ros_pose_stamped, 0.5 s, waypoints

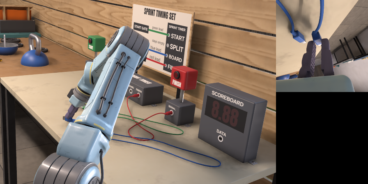R 313 536 50, -37 31 -88, -86 -48 19, 12. Base. Camera -221 -594 552, 57 76 -30, 81 -58 8
pose: {position: {x: 0.3135, y: 0.5365, z: 0.0496}, orientation: {x: -0.824, y: 0.511, z: 0.244, w: 0.036}}
gripper: {position: 0.0119}
base: {forward: 0.0000, left: 0.0000, turn_left: 0.000}

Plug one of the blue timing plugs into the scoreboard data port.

pose: {position: {x: 0.3710, y: 0.4744, z: 0.0730}, orientation: {x: -0.733, y: 0.648, z: 0.154, w: 0.136}}
gripper: {position: 0.0000}
base: {forward: 0.0000, left: 0.0002, turn_left: 0.000}
